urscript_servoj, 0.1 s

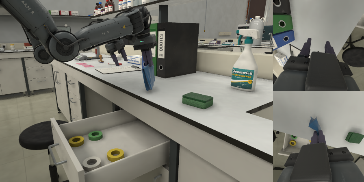R joints 29 -12 -11 82 -37 -101 2, 583 -36 382, 23 4 -97, 73 -66 15, 7. L joints 7 2 0 110 -33 -97 -43, 515 231 363, 37 10 -92, -89 -24 -39, 49. Torso joints 555. Base. Camera 265 -859 505, 29 92 -28, 95 -30 -2
servoj([0.5002, -0.2147, -0.1867, 1.4246, -0.6534, -1.7577, 0.0366]) # right
rq_move(237) # right
servoj([0.1293, 0.0341, -0.0040, 1.9261, -0.5792, -1.6928, -0.7421]) # left
rq_move(121) # left
set_torso([0.555])
set_base([0.000, 0.000, 0.0000])

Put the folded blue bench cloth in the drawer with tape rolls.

servoj([0.4156, -0.2093, -0.1665, 1.5458, -0.7956, -1.7279, -0.1345]) # right
rq_move(255) # right
servoj([0.1287, 0.0350, -0.0050, 1.9267, -0.5792, -1.6924, -0.7411]) # left
